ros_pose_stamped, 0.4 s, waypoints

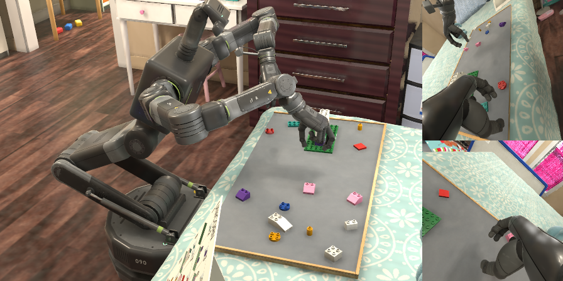R 655 -223 122, 0 1 -100, 100 5 0, 47, tips 15 16 124, 23 78 125, 7 78 126, -10 40 65, -21 39 59. L 422 96 95, 0 0 -100, -50 87 0, 43, tips 15 -17 124, 23 -75 125, 7 -76 125, -10 -40 66, -21 -39 60. Base. Camera 906 -1732 1000, -32 81 -49, 94 34 -5
right_pose: {position: {x: 0.6550, y: -0.2232, z: 0.1218}, orientation: {x: -0.689, y: -0.725, z: -0.006, w: 0.005}}
right_gripper: {position: 0.0471}
right_thumb: {thumb_x: 0.0152, thumb_y: 0.0158, thumb_z: 0.1243}
right_index: {index_x: 0.0234, index_y: 0.0779, index_z: 0.1252}
right_middle: {middle_x: 0.0066, middle_y: 0.0778, middle_z: 0.1256}
right_ring: {ring_x: -0.0096, ring_y: 0.0399, ring_z: 0.0653}
right_little: {little_x: -0.0214, little_y: 0.0393, little_z: 0.0594}
left_pose: {position: {x: 0.4222, y: 0.0965, z: 0.0947}, orientation: {x: 0.257, y: -0.966, z: -0.001, w: 0.001}}
left_gripper: {position: 0.0434}
left_thumb: {thumb_x: 0.0150, thumb_y: -0.0174, thumb_z: 0.1242}
left_index: {index_x: 0.0232, index_y: -0.0753, index_z: 0.1251}
left_middle: {middle_x: 0.0066, middle_y: -0.0763, middle_z: 0.1247}
left_ring: {ring_x: -0.0101, ring_y: -0.0398, ring_z: 0.0661}
left_little: {little_x: -0.0213, little_y: -0.0392, little_z: 0.0598}
base: {forward: 0.0000, left: 0.0000, turn_left: 0.000}

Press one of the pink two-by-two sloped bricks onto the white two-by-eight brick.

right_pose: {position: {x: 0.6598, y: -0.3141, z: 0.0671}, orientation: {x: -0.689, y: -0.725, z: -0.001, w: -0.001}}
right_thumb: {thumb_x: 0.0150, thumb_y: 0.0153, thumb_z: 0.1243}
right_index: {index_x: 0.0234, index_y: 0.0780, index_z: 0.1251}
right_middle: {middle_x: 0.0067, middle_y: 0.0777, middle_z: 0.1256}
right_ring: {ring_x: -0.0096, ring_y: 0.0402, ring_z: 0.0653}
right_little: {little_x: -0.0210, little_y: 0.0391, little_z: 0.0595}
left_pose: {position: {x: 0.4221, y: 0.0959, z: 0.0947}, orientation: {x: 0.257, y: -0.966, z: -0.001, w: 0.001}}
left_gripper: {position: 0.0433}
left_thumb: {thumb_x: 0.0151, thumb_y: -0.0169, thumb_z: 0.1242}
left_index: {index_x: 0.0232, index_y: -0.0756, index_z: 0.1251}
left_middle: {middle_x: 0.0066, middle_y: -0.0761, middle_z: 0.1246}
left_little: {little_x: -0.0210, little_y: -0.0393, little_z: 0.0598}
base: {forward: -0.0001, left: 0.0001, turn_left: 0.000}
